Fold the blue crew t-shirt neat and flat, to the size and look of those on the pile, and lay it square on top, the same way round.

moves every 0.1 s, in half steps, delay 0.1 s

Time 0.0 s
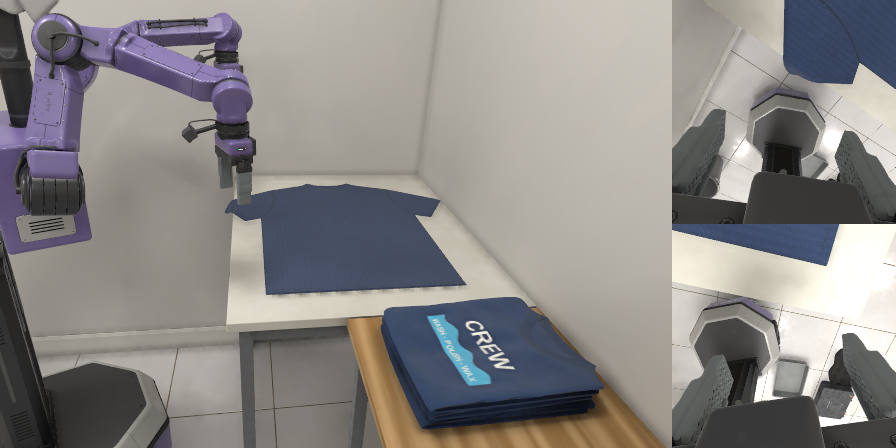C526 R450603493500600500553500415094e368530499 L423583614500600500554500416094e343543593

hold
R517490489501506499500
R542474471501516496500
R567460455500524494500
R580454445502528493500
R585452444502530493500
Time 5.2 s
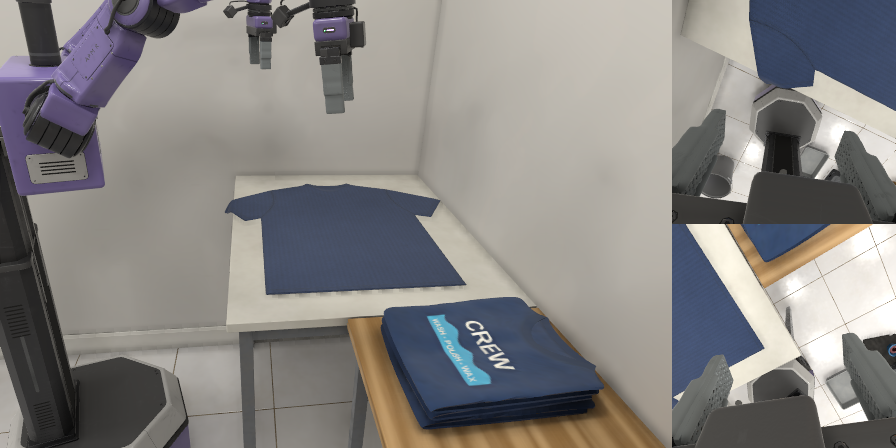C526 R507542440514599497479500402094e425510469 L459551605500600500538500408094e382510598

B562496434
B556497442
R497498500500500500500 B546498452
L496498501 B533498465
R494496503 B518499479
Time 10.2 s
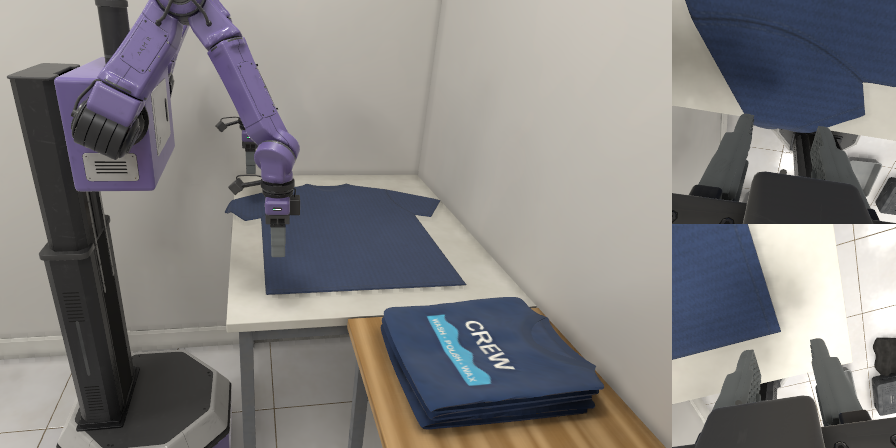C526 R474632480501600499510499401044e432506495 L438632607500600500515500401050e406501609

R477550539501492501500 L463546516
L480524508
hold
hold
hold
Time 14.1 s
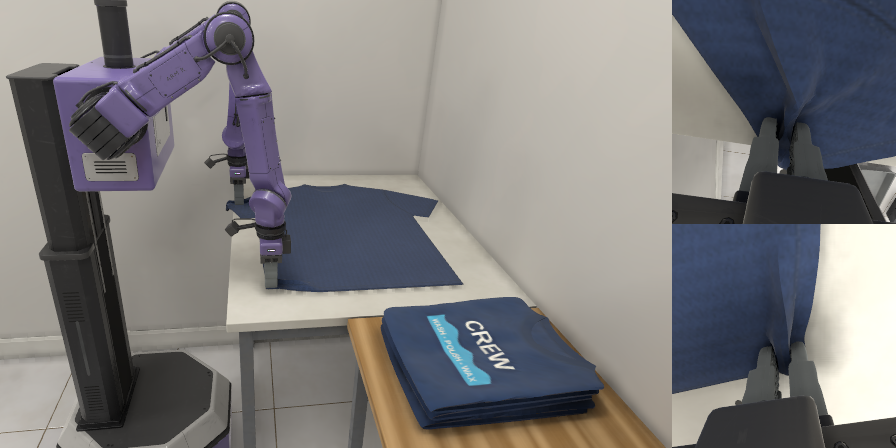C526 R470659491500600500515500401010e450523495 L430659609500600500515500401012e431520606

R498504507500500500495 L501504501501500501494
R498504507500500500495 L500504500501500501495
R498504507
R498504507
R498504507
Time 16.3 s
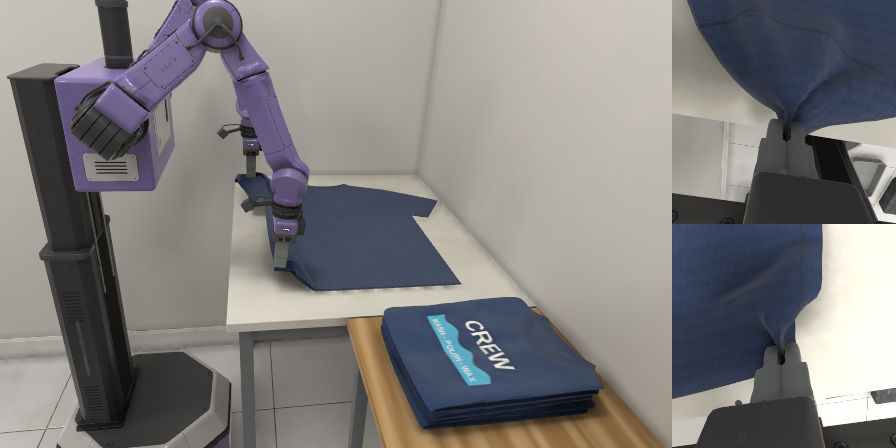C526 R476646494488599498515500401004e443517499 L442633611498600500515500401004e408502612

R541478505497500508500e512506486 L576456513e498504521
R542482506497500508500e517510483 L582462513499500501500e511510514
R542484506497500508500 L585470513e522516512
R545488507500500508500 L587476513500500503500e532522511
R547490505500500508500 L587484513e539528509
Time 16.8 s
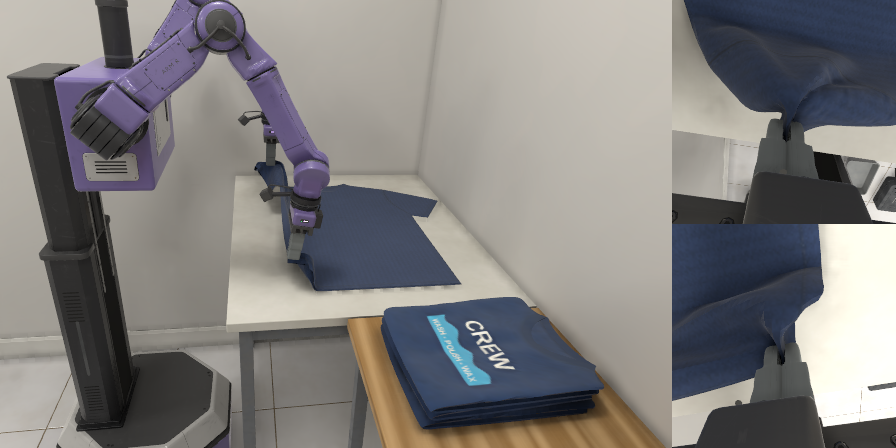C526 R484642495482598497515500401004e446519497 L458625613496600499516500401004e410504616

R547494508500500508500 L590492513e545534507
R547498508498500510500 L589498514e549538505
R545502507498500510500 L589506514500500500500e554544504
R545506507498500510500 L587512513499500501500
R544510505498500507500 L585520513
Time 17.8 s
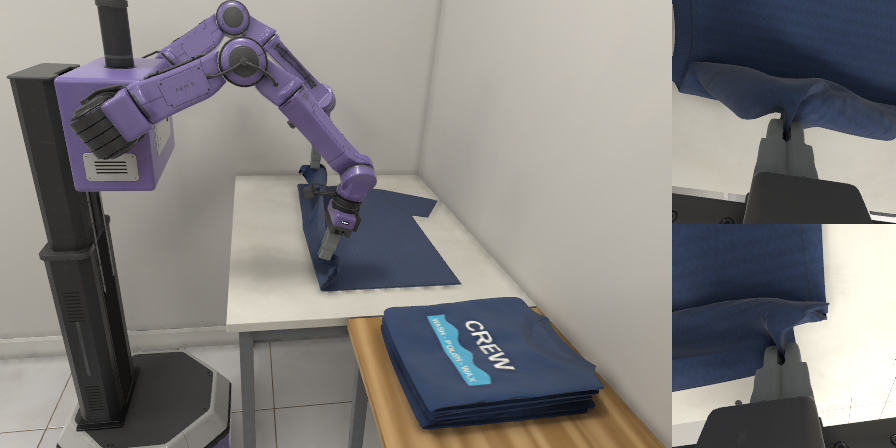C526 R502644498469595495515500401004e458537495 L493630619493600499515500401004e432525617

R528526503500500508500 L554556507501500501500
R524528505500500508500 L548560507
R520530503497500508500 L538564505501500501500
R516532502497500508500 L530568505499500501500
R511532500497500508500 L521570505
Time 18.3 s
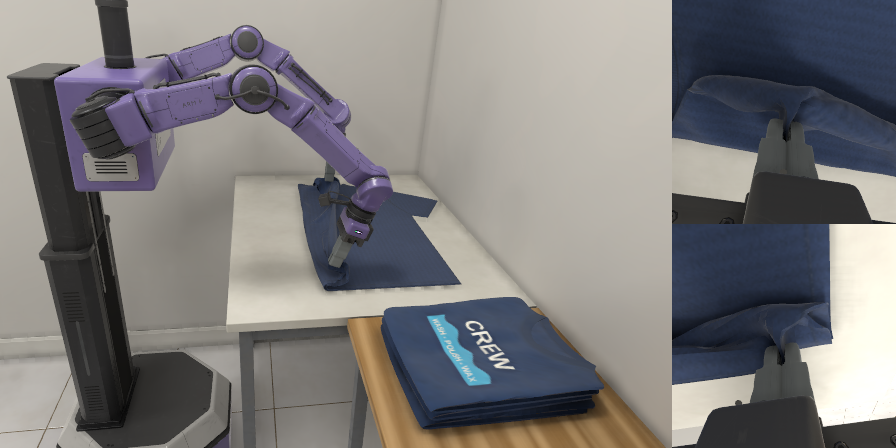C526 R508649499463593494515500401004e462549493 L504642620492600499515501401004e440541616

R508532500500500508500 L514566503
R503522500500500506500 L507548502
hold
hold
R500500500 L500500500
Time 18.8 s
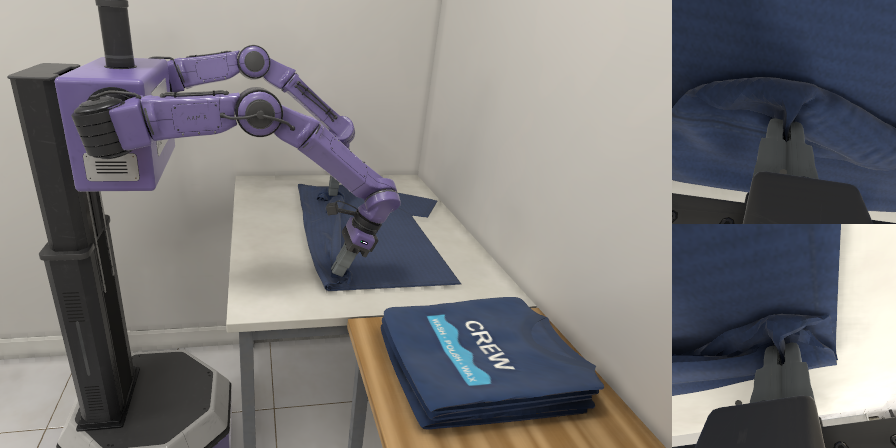C526 R509654499458591494515500401004e463557492 L506653620491600498515500401004e442550616

hold
hold
hold
hold
R499500499
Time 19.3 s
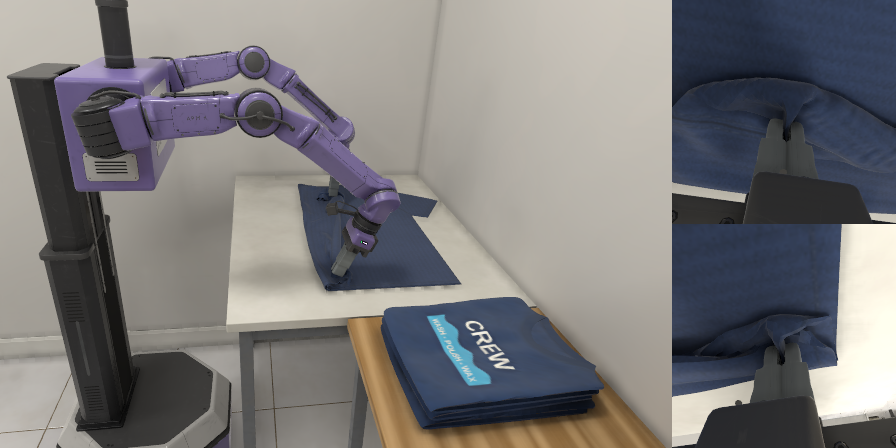C526 R509654499459591494515500401004e463557492 L506653620492600499515500401004e442550616

R497500497
hold
R499500499
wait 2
R497488500500500497500 L497474500
R494474500500500494500 L493450498
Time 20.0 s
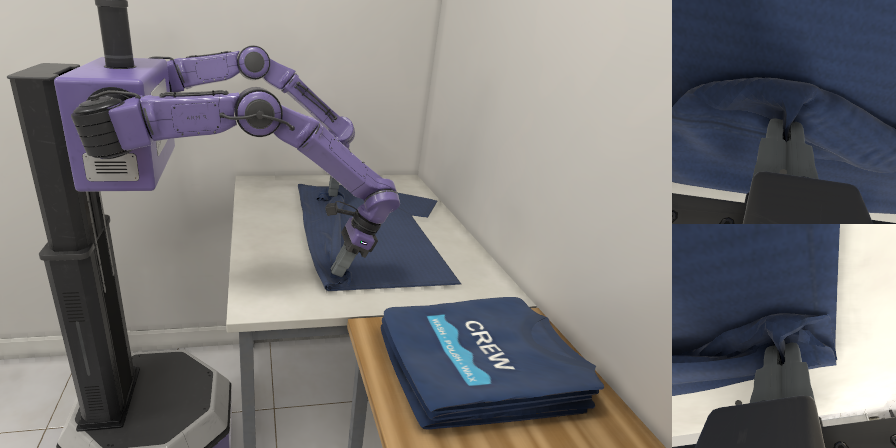C526 R509654499459591494515500401004e463556492 L506653620492600499515500401004e442549616

R490464498502500490500 L487428498501500499500
R483460497502500490500 L477424497
R479462495502500490500 L469426497501500499500
R475464494502500490500 L462432495
R469468494502500490500 L455438493500500497500
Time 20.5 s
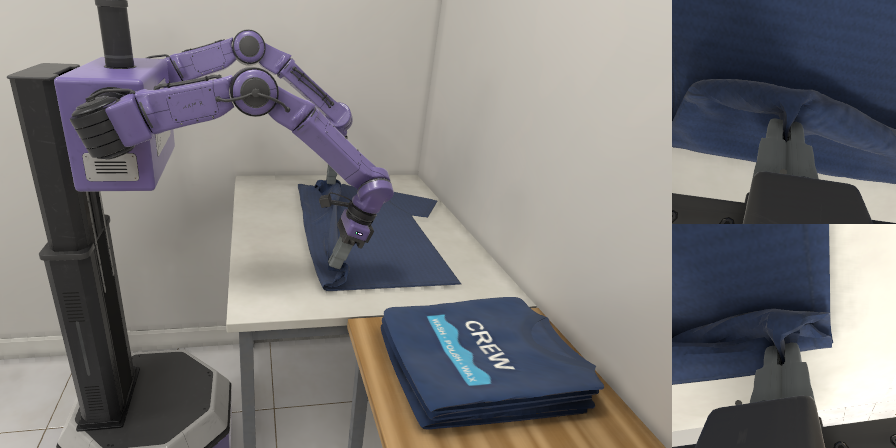C526 R506647498465593495515500401004e460542493 L502639620493600499515500401004e437534616

R465470495502500490500 L449444493
R459474495502500490500 L442448492
R455478493500500489500 L435454490
R453482492500500489500 L431464489500500500500
R451486492502500490500 L428472489
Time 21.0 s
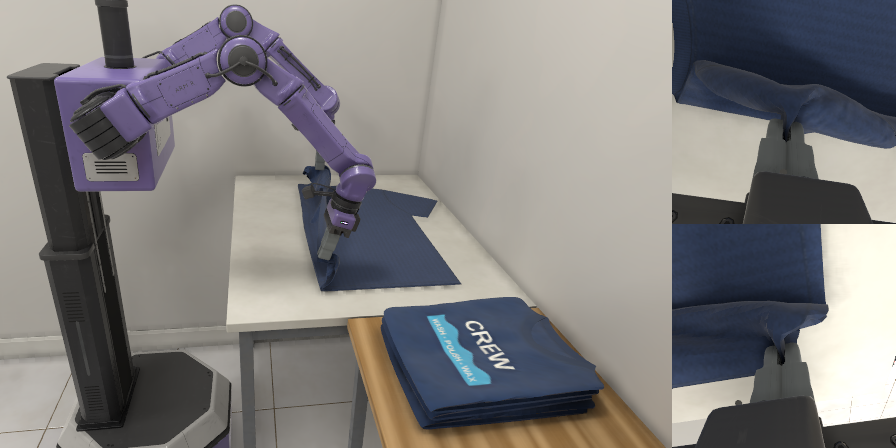C526 R498642497472596496515500401004e454529495 L491628618495600499515500401004e427520616

R449490491502500490500e466454511 L425482489501500499500e449450505
R446496490502500490500 L422490489e452454505
R446500490502500490500 L421500487500500497500e455460502
R445504492502500490500 L422508489
R448510492502500490500 L422518489
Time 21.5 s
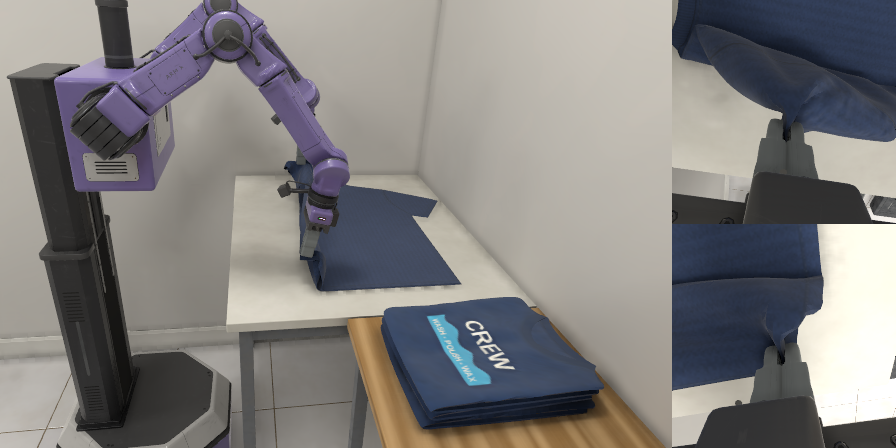C526 R488641495479598497515500401004e447520496 L476625616496600500515500401004e418510616

R448514492502500490500 L425526489500500500500
R451520492502500490500 L428534489
R452524493502500490500 L432542490501500499500
R455528493502500490500 L435552490
R461532494502500490500 L441558490500500497500
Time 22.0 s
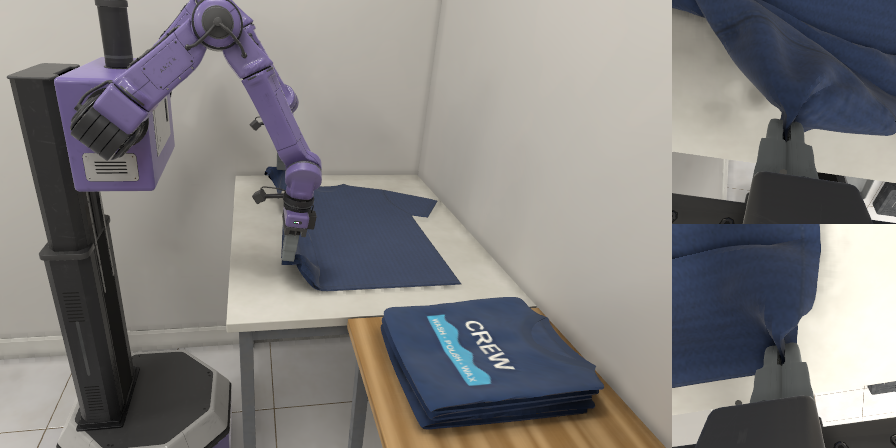C526 R477644494487599498515500401004e444516496 L461632613497600500515500401004e415507615

R463536494502500490500 L448566492
R469538494502500490500 L452570493500500497500
R473540495500500489500 L462576495
R479542495500500489500 L469580497
R484546498500500489500 L477582497500500497500
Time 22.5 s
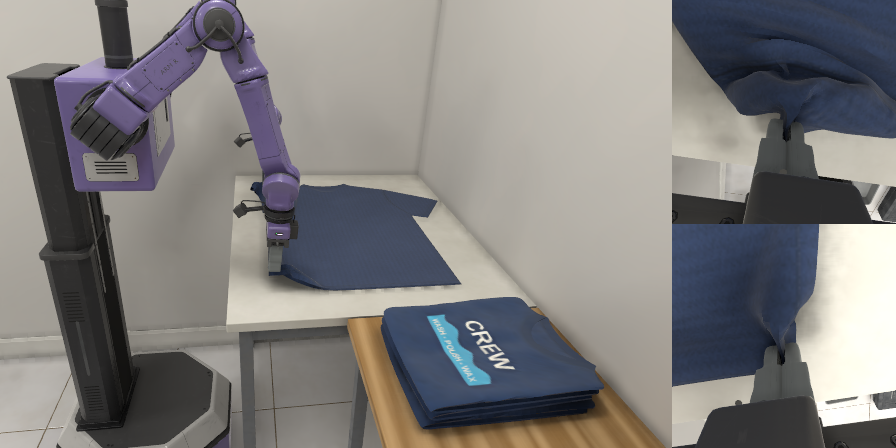C526 R471652493494600499515500401004e446518494 L451646612499600500515500401004e423513612

R490544498503500489510 L486580497500500497510
R494534500502500493505 L492560497500500497505
R497518500501500496500 L496536499
R500506497 L499514501501500499506
R500502494500500500512 L499502501500500500513
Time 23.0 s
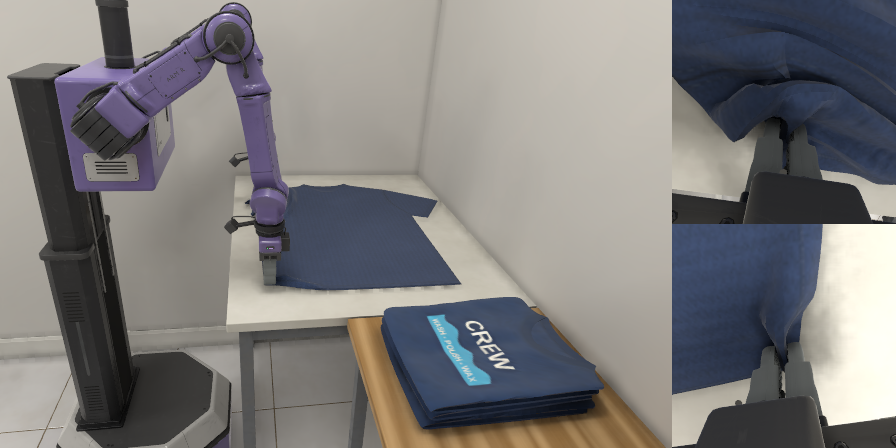C526 R469659492500600500515500401008e450522492 L448659611500600500515500401009e431522611

R500500492
R502500490500500500506 L501500499500500500507
R502500490
R502500490500500500506 L500500500500500500507
R502500490
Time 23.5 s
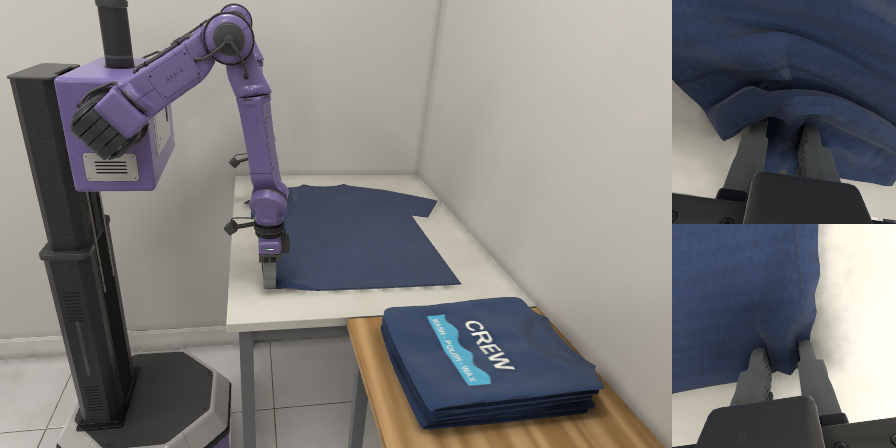C526 R469659491500600500515500401031e450522490 L448659611500600500515500401035e431522611

R500500492500500500506 L500500500500500500507
R502500493
R502502490500500500506 L500500500500500500507
R502502490
R502496490 L500496500
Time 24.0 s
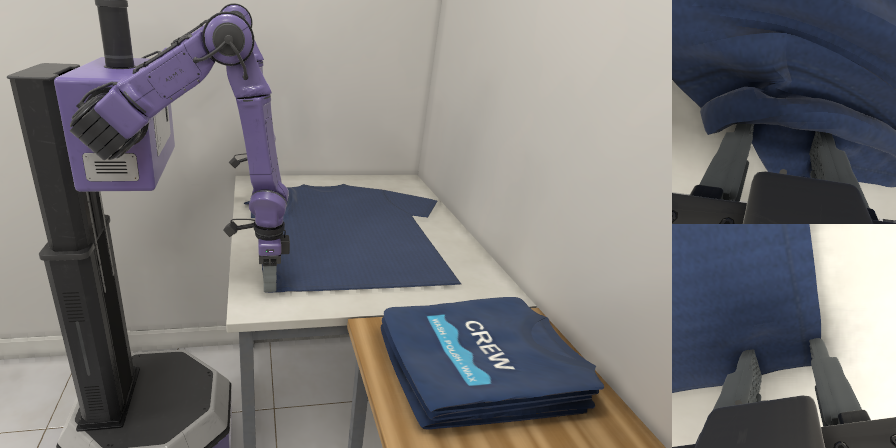C526 R469659489500600500515500401044e451522489 L448659611500600500515500401049e431522611

R500474494 L497474500
R501448496500498500500 L496448499500498500500
R503420497500488500500 L489420497500486500500
R501410496500476500500 L482410498500476500500
R500430497500476500500 L483432497500476500500
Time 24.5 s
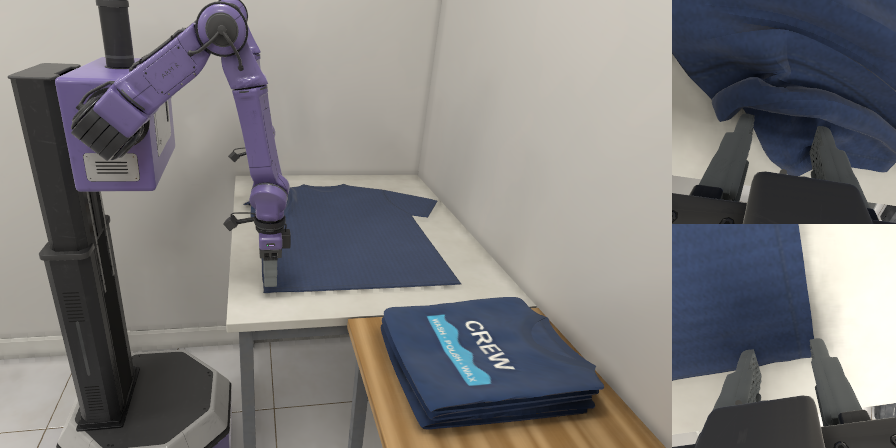C526 R470650488500600500519500402044e444514488 L447650611500600500519500402049e423513611

L490462498
hold
hold
R503500500
hold
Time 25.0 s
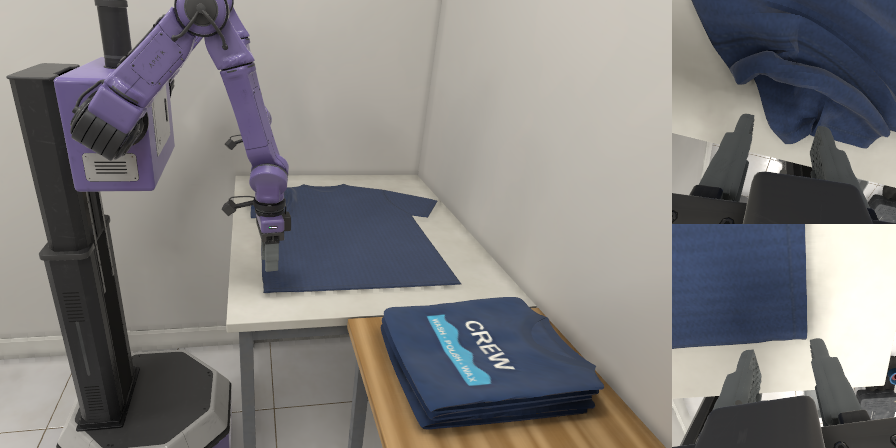C526 R470644487500600500527500404044e440510488 L446644611500600500527500404049e419509610

R500500500500494500500 L497502500500494500500
R500504500500484500500 L497504500500484500500
R503508500500474500500 L499508499500474500497
R503510497500466500500 L499508499500466500500
R503510497500464500500 L496510499500464500500
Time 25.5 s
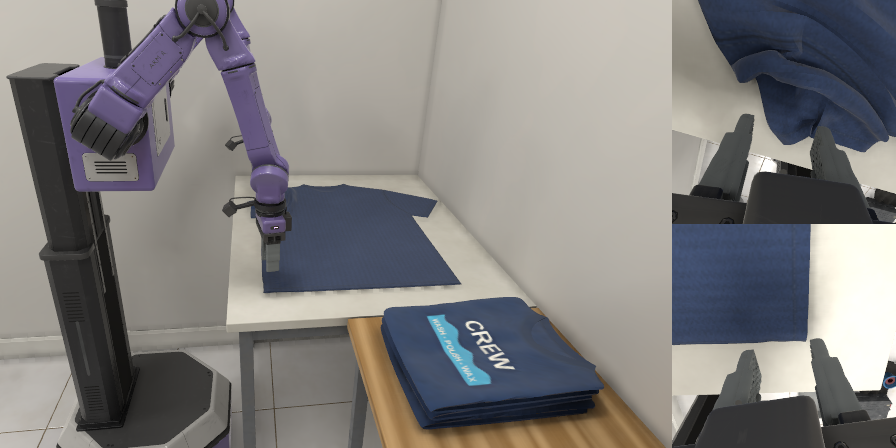C526 R470644487500600500536500407044e441511486 L445644611500600500536500407046e420510609

R500508497500462500500 L494508497500462500500
R501510499500460500497 L494510497500460500500
R501510499500458500500 L496510499500458500500
R503512497500456500500 L496512499500456500497
R503512497500454500500 L496512499500456500500
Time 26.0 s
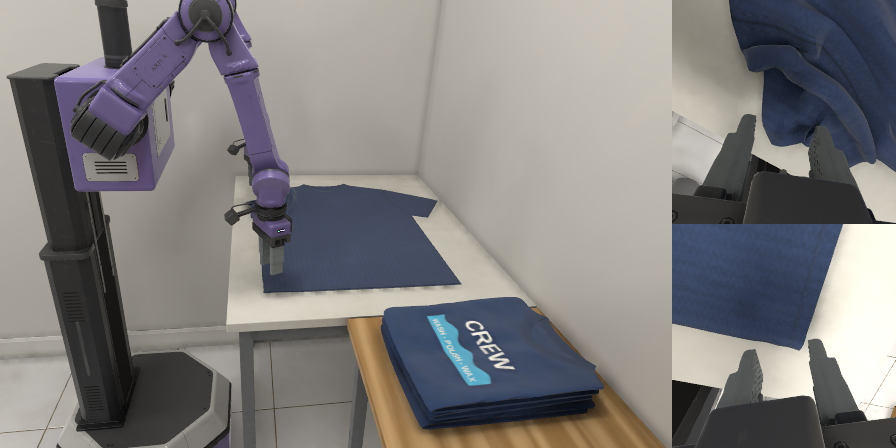C526 R471646487500600500561500421041e443512484 L444646610500600500561500421046e422511607

R503512497500454500500 L494512497500454500500
R503512497500452500500 L494512497500452500500
R501512499500452500500 L494512497500452500497
R501512499500452500500 L494512497500452500500
R501512499500452500497 L494512497500452500500
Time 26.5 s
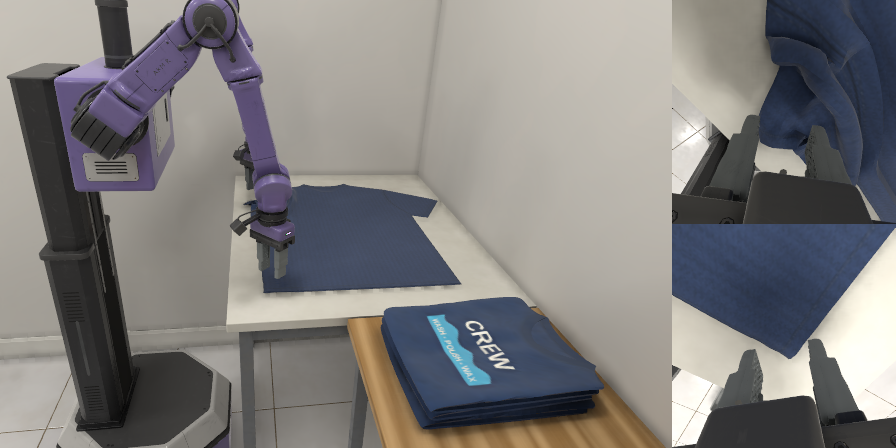C526 R471649487500600500584500445041e446514481 L443649610500600500584500446040e424513605

R501512496500452500500 L494512497500452500500
R501512496501454499500 L494512497500454500497
R503512497501454499500 L496512499500454500500
R503510497500456500500 L496510499500456500500
R501510499500458500500 L496510499500458500500
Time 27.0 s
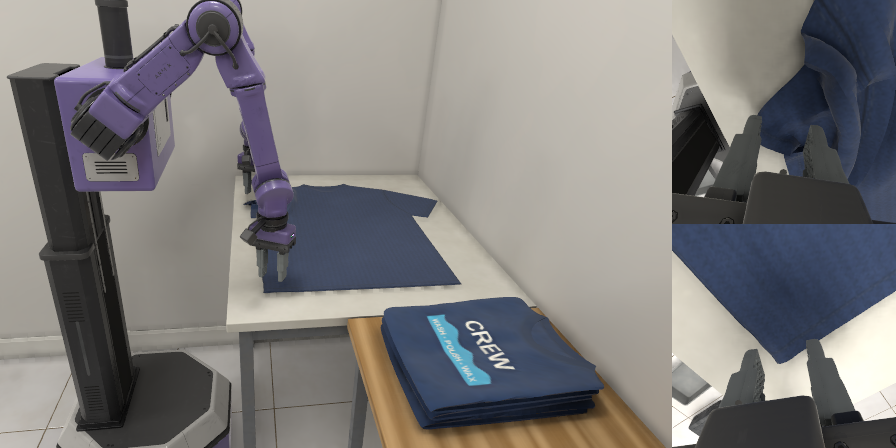C526 R472652486500600500597500477038e448517478 L442651609500600500597500477037e426514604

R501510499500460500500 L496510499500460500500
R501510499500462500500 L494510497500462500500
R501508499500464500500 L496510499500464500496
R501508499500464500500 L496508499500466500500
R501514499500472500500 L496514499500472500500
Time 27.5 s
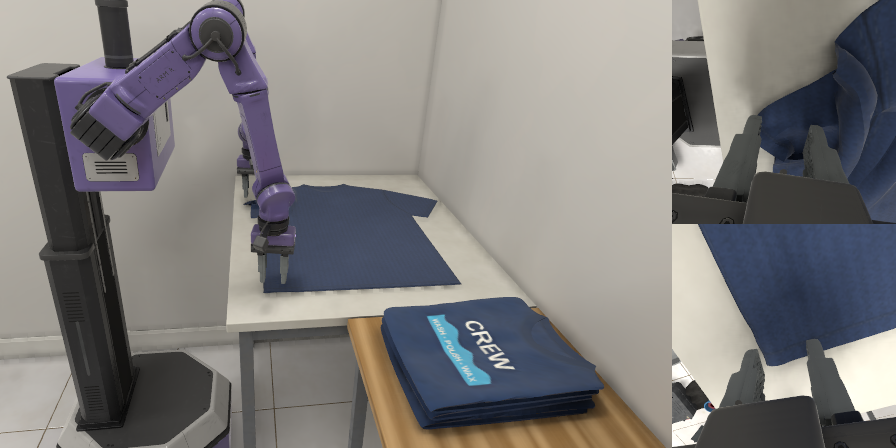C526 R472653486500600500600500505038e450518476 L441654609500600500600500505033e428516604

R501526499500482500500 L497524500500482500500
R500532500 L499532499
R500530500 L500530500
R500522500 L500522500
L500512500
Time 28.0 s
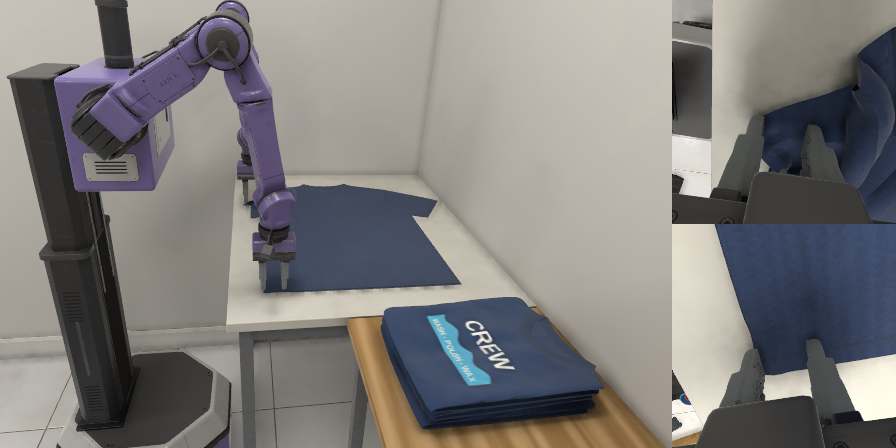C526 R472659485499600500599501515038e453523477 L441659609500600500599500515033e431521606

R499504499499500499497
hold
R500504500500500500500
hold
hold
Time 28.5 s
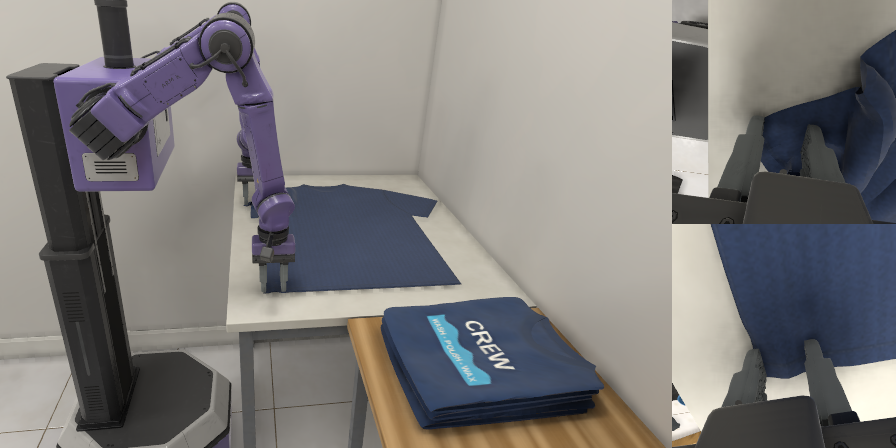C526 R472659485500600500599500515035e453523478 L441659609500600500599500515033e431521606

hold
R503504500500500500492 L503504500500500500493
R504504501500500500490 L504502501500500500490
R506504500 L506502500
R506504500500500503492 L506502500501500501493
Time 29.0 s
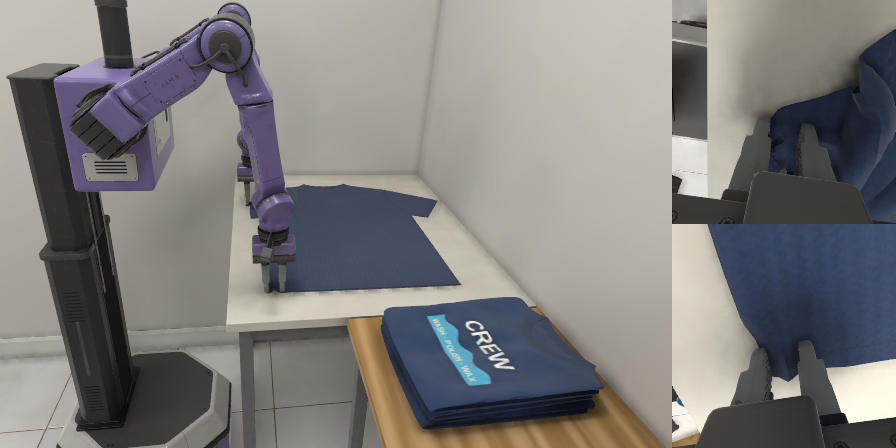C526 R472659485501600500599499515025e453523478 L441659609500600500599500515024e431521606

R507504502 L508504500
R507504502500500503496 L508504500501500501496
R507504502 L508504500500500500500
R507504502500500500496 L507504502500500500495
R507504502 L508504503
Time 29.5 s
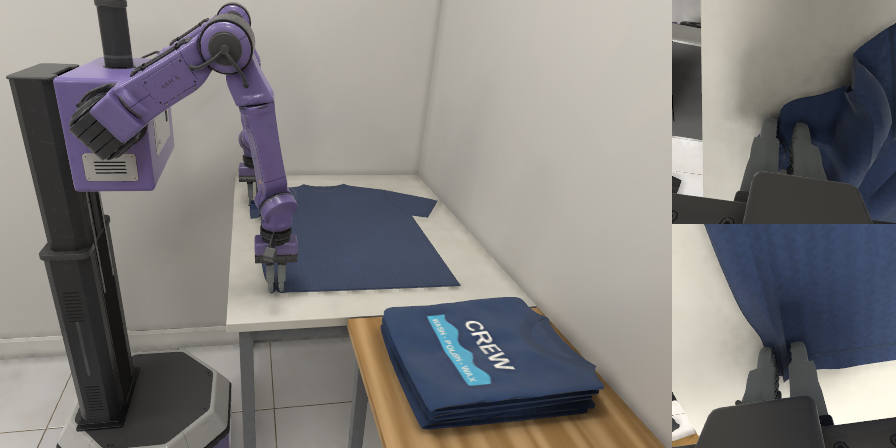C526 R474659486500600500599500516010e453523477 L443659609500600500599500516008e432521605

R508504500500502500497 L508504503500500500497
R508504500 L510504502
R508504500
R508504500500500500500 L508504500
R508504500 L507504502
